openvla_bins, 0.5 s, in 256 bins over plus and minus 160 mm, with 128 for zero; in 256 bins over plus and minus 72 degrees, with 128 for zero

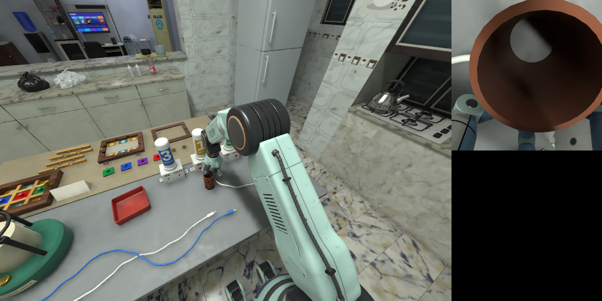R -59 126 809, 1 73 68, -65 -52 56, 2, tips 0 0 132, 12 10 132, -9 5 131. Base. Camera 678, 0 -73 -68

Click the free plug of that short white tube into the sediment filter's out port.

122 124 132 128 114 115 0 128 128 128 128 128 128 128 128 128 128 128 128
